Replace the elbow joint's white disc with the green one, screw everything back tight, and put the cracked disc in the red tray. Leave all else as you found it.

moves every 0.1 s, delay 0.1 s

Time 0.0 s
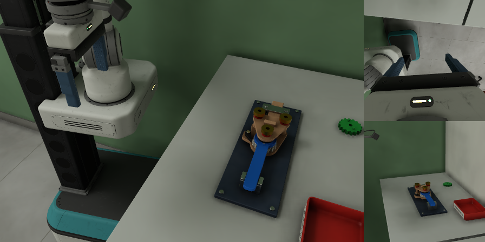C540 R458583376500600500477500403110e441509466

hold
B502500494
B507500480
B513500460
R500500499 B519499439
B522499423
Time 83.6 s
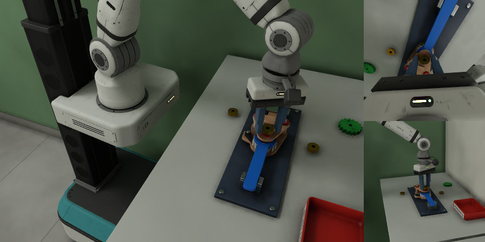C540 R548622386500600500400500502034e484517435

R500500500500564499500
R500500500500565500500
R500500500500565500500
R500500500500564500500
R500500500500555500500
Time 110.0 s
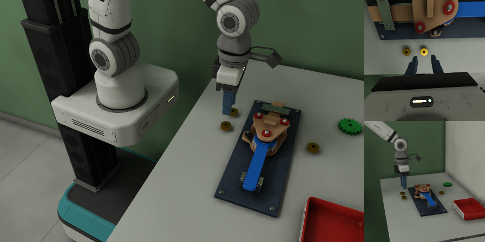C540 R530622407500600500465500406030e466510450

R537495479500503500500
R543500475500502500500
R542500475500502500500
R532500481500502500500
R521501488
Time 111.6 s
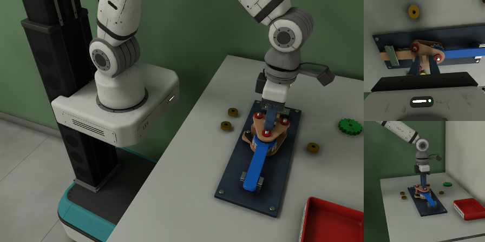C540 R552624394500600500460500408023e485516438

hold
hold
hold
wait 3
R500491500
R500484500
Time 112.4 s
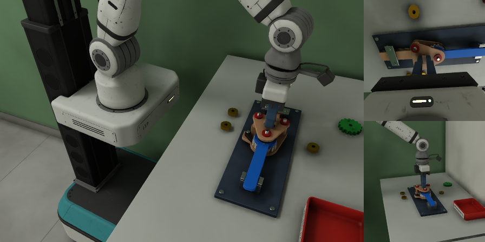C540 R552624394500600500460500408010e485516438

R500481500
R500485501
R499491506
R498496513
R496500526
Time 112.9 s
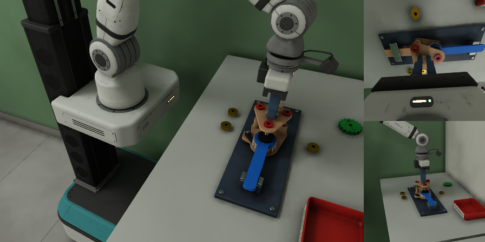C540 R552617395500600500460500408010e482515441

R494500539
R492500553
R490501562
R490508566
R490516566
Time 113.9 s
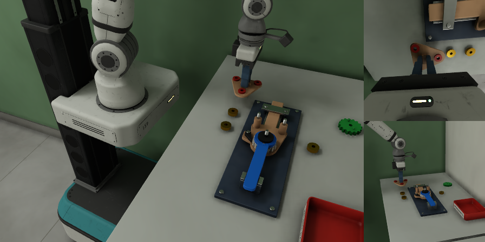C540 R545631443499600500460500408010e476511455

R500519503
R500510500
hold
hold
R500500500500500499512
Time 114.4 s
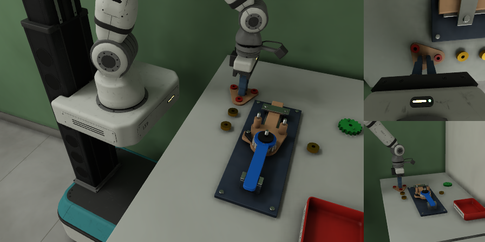C540 R545638445500600500460500408010e480512455

hold
hold
R500501500
hold
hold
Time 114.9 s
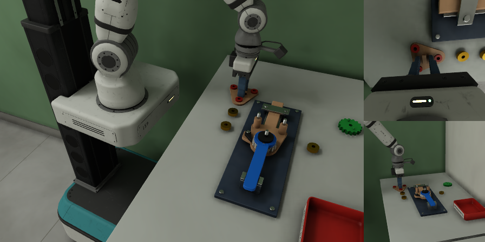C540 R545638445500600500460500408022e480512455

hold
R500490500
R500480499500501500517
R499465492500507500500
R499458483500516500500
R500462467500526500500
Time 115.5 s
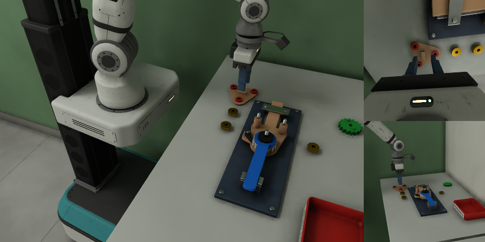C540 R545626442501600500451500413039e471510455

R500475454500533501500
R500489443500537501500
R500496438500537500500
R500499436500537500500
R500500435499537500500
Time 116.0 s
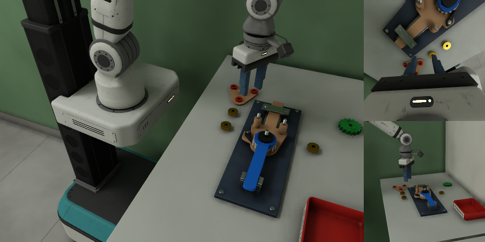C540 R545619414500600501410501456039e473511449

R500501436499538500500
R500501436499538500500
R500501439500538500500
R501501445499536500500
R500502459499530500500
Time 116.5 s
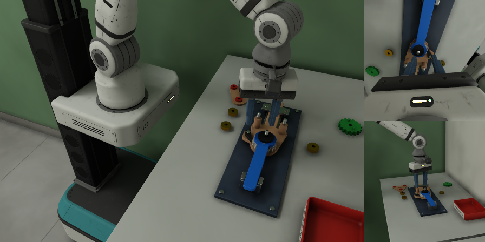C540 R544619384500600501402500520039e481515436

R500504473499522500500
R500513487500512500500
R501522496
R501524500
R501519500499500500500
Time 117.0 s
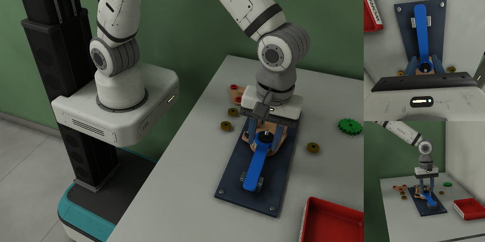C540 R544627376500600501408500540039e485519430

R500510500
R500504501
hold
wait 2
R500500500500500500460
hold
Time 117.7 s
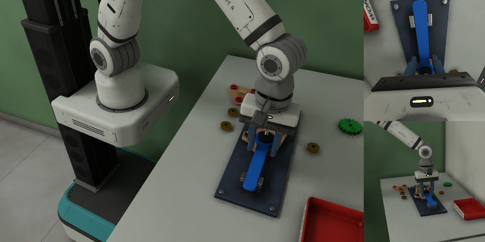C540 R544629377500600500408500540039e486519429

hold
hold
hold
hold
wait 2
R500492500
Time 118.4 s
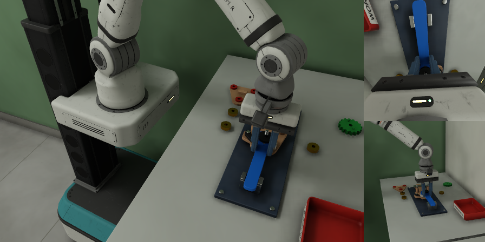C540 R544629377500600500408500540024e486519429

R499483500
R499475500
R500474500
R500480500
R499490500
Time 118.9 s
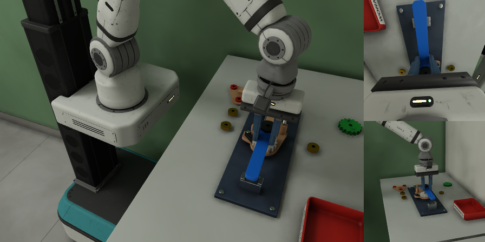C540 R544619377500600500408500540024e483517432

R496497498
R491499496
R481500492
R472500488
R461500483
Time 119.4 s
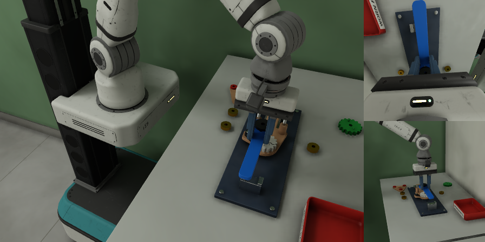C540 R539619374500600500408500540024e481516432

R453501480
R449508478
R450516478
R457525481
R465529485
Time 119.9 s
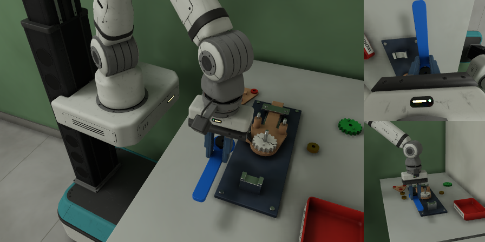C540 R514624363501600500408501540024e471515430

R476532489
R485531493
R493526497
R498519499
R500510500
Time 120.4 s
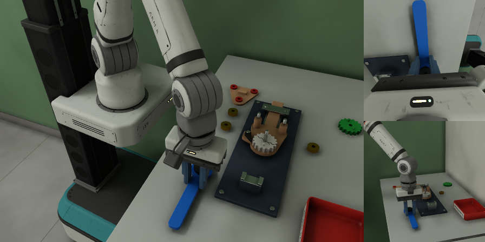C540 R507638360500600500408500540024e473518422

hold
hold
R500501500500500500516
hold
hold
hold
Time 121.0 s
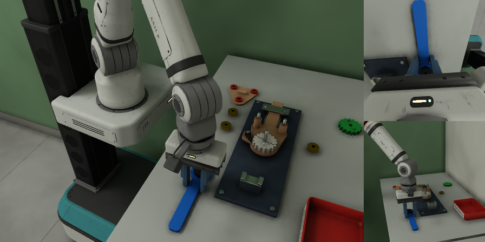C540 R507639360500600500408500540038e473518422

hold
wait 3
R500491500
R500480500
R500465501
R500456501500498500529
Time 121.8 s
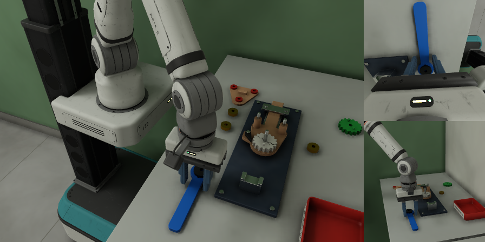C540 R507634360500600500408500540040e471516426

R505459503500491500500
R511471508500482500500
R524486514500470501500
R534495521500461501500
R543500526501456500500
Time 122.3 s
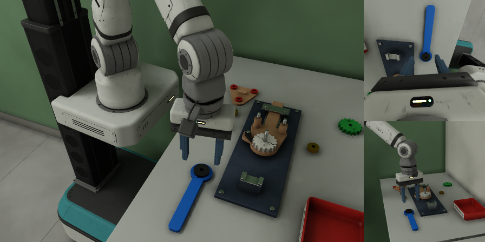C540 R513619364500600499401500511063e470514433

R548500529501455500500
R550500531500455500500
R550500531500455500500
R545500528500455500500
R540500524501457500500
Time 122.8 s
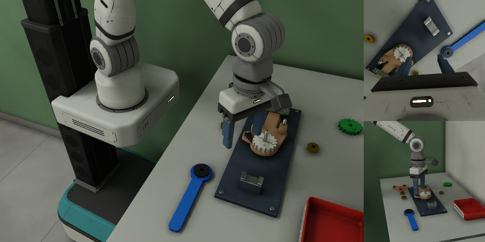C540 R537619379500600500422499437069e479515435

R529500519501464500500
R519500512501473499500
R509503505500485499500
R503508501
R500520500
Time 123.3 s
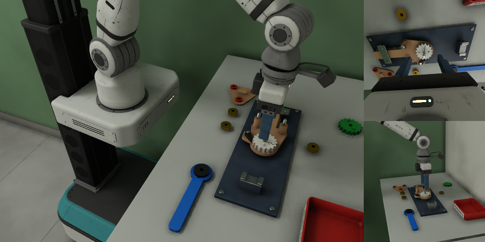C540 R548620386500600500461500408069e484516436

R500528500
R500528500
R500520500
R500510500
hold
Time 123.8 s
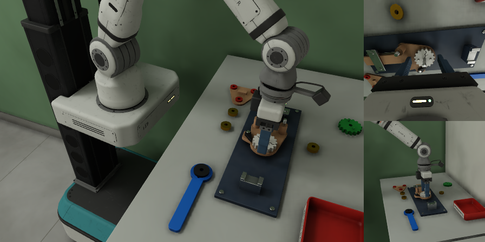C540 R548631386500600500460500408069e488519433

hold
hold
R499500500500500500460
R499500500500500500460
R500500500500500500460
R500499500500500500460
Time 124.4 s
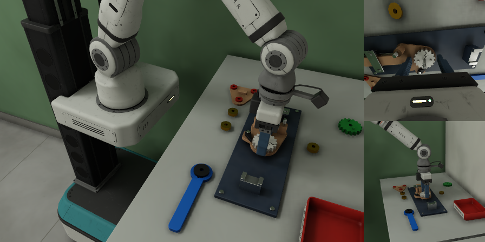C540 R548632386500600500460500408062e488519432

R500500500500500500460
R500500500500500500490
R500500500500500500490
R500500500500500500490
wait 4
R500491500
R500481500
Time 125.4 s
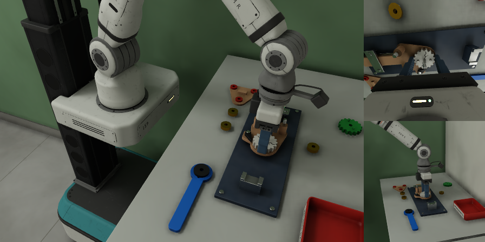C540 R548632386500600500460500408053e488519432

R500469500
R500466500
R500474500
R498487500
R493496501
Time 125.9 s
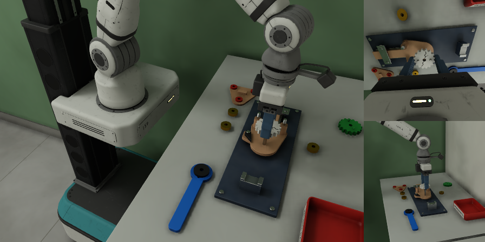C540 R548619386500600500460500408053e483516436

R484499502
R470500504
R457501506
R449502507
R450505507
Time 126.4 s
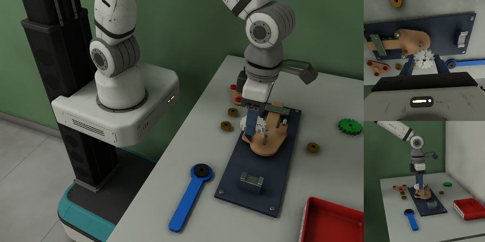C540 R538619387500600500460500408053e475513440

R461517505
R475529503
R489538501
R497540500
R500533500
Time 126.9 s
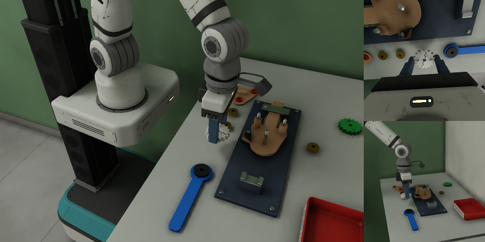C540 R521629390500600500460500408053e470511442

R501523500
R500510501
hold
hold
hold
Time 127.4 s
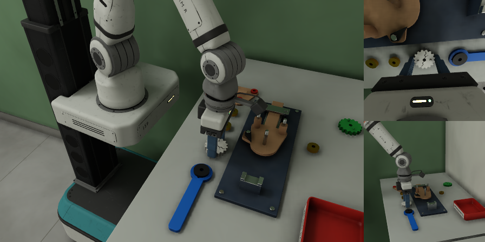C540 R521639390500600500460500408053e475513437

R500501500500500500515
hold
hold
hold
hold
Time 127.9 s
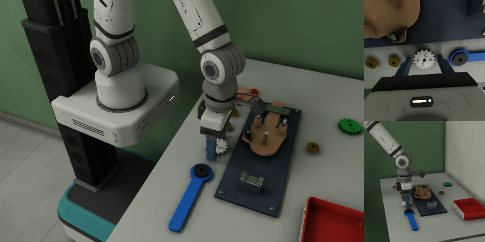C540 R521639390500600500460500408068e475514437

hold
R500490500
R500480500
R500465500
R501457500
R508460501500498500500
R519471504500497500500
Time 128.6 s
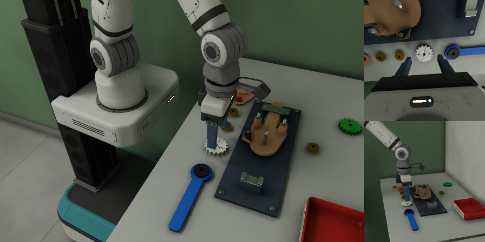C540 R521625390500600500460500408068e467511444

R537486507500494500500
R552495510500493500500
R563500513501492500500
R567500513500491500500
R568500514500491500500
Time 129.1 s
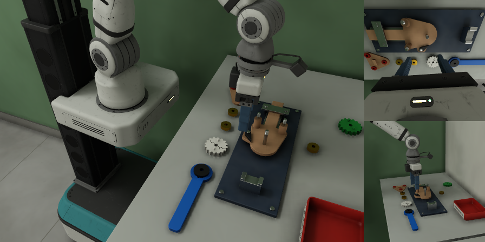C540 R544619394500600500471500404068e480514441

R568500514500491500500
R568500513500492499500
R568501513500492499500
R569506513500492499500
R569513513500491499500
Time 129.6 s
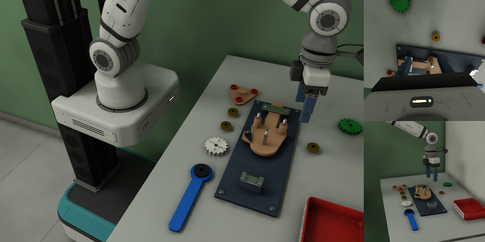C540 R574619400500600500484500401068e498522437

R566524512500491499500
R560532512500492499500
R546531509500493500500
R530523506500495500500
R514511501500497499500
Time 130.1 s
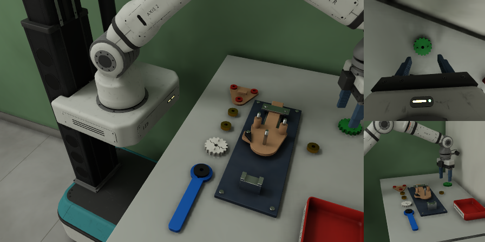C540 R607632406499600500499500400068e525543435

R505504500
hold
hold
hold
R500505500
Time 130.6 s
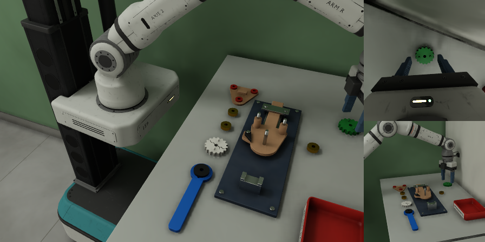C540 R609634406500600500501500400068e525544435

R500510500
R500513500
R500512499
R500507500
R500503500
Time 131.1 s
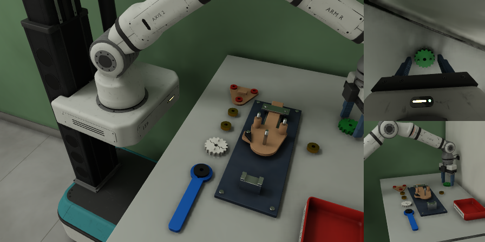C540 R609639406500600500501500400068e527546435

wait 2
R500500500500500500460
R500499500500500500460
R500499500500500500460
hold
R499500500500500500460
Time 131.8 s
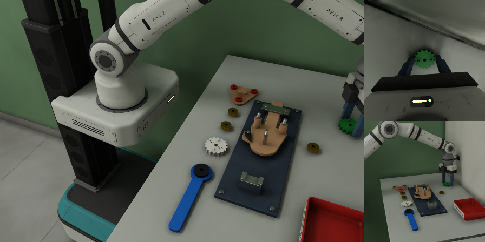C540 R609639406500600500501500400054e527546435

R499500500500500500490
R500500500500500500490
R500500500500500500490
hold
hold
R500500500
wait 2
R500491500
R499481500
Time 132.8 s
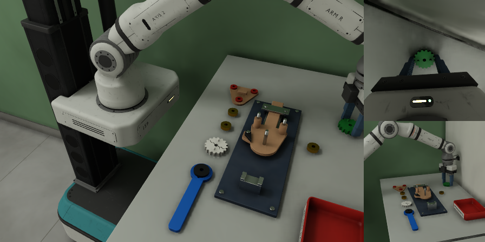C540 R609639406500600500501500400053e527546435

R493464498500502500500
R485456495500504500500
R471459490500507500500
R459470486501509500500
R449484482501510500500
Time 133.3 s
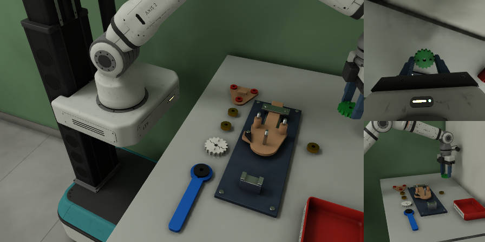C540 R601622404500600500494500400053e519537436

R445494480500510500500
R442500480500510501500
R442500480500510501500
R442500480500510501500
R443500481500510500500
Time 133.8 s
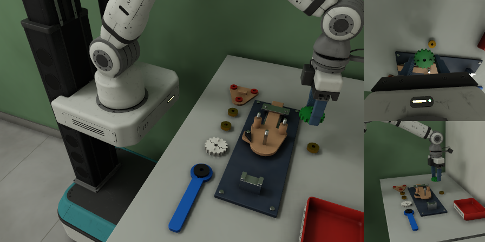C540 R573619394500600500477500403053e500523435

R447500482500510500500
R452500483500510501500
R465500487500508501500
R477500492500506501500
R490499497
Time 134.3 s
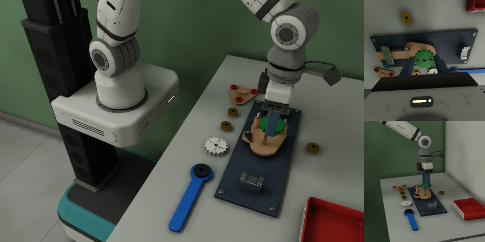C540 R549619386500600501461501408053e483516436

hold
R500500500
hold
hold
R500504500
R500509499
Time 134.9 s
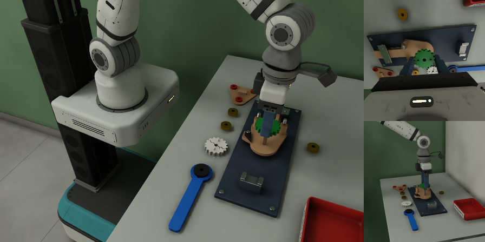C540 R548620386500600500460500408053e483516436

R500512499
R501510500
R502506500
R502503500
R500501501
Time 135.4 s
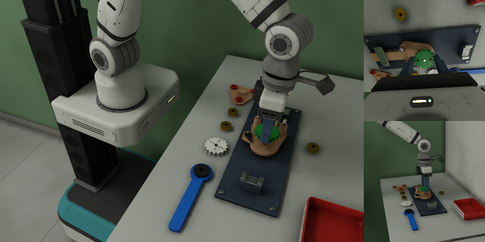C540 R549624386499600501460500408053e485517434

R498500502499501499500
R498500500
R499500497500500500500
R501500499
R502501501
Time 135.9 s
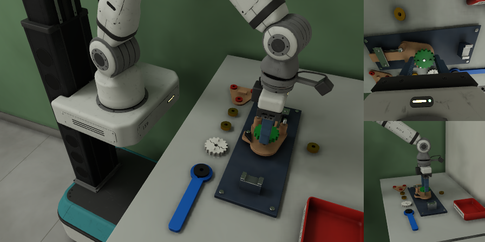C540 R548624385500600500460500409053e485517435

hold
R500501500
R499501500
hold
hold
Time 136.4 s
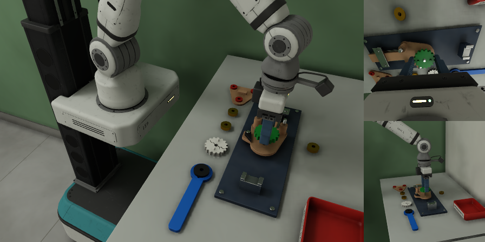C540 R548625386500600500460500409053e485517434

hold
R500503500
R500507500
R500513500
R500516500
R500514500
